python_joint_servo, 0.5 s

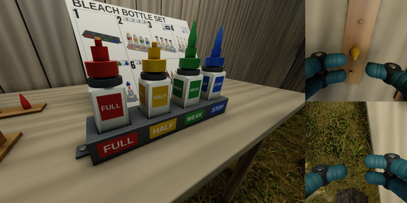R joints 89 107 -44 131 114 -93 32, 359 -319 174, 1 1 -100, 94 34 1, 20, tips 0 -19 129, 12 18 131, -12 18 131. L joints 101 111 -83 119 -79 75 -115, 399 425 69, 0 0 -100, -81 -58 0, 22, tips 0 20 130, 12 -19 130, -12 -19 130. Torso joints 389. Base. Head 0 25. Camera 188 0 147, 91 0 -42, 0 -100 0
right.servo_j([1.559, 1.862, -0.761, 2.281, 1.986, -1.625, 0.561])
right.gripper.move(0.020)
right.move_thumb(0.000, -0.019, 0.129)
right.move_index(0.012, 0.018, 0.131)
right.move_middle(-0.012, 0.018, 0.131)
left.servo_j([1.761, 1.940, -1.457, 2.071, -1.378, 1.309, -2.003])
left.gripper.move(0.022)
left.move_thumb(0.000, 0.020, 0.130)
left.move_index(0.012, -0.019, 0.130)
left.move_middle(-0.012, -0.019, 0.130)
torso.move(0.389)
base.move(0.000, 0.000, 0.000)
head.move(-0.001, 0.428)

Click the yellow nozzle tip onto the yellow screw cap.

right.move_thumb(0.000, -0.019, 0.130)
left.servo_j([1.661, 1.895, -1.509, 2.073, -1.460, 1.170, -1.974])
left.gripper.move(0.012)
left.move_thumb(0.000, 0.015, 0.129)
left.move_index(0.012, -0.013, 0.130)
left.move_middle(-0.012, -0.014, 0.130)
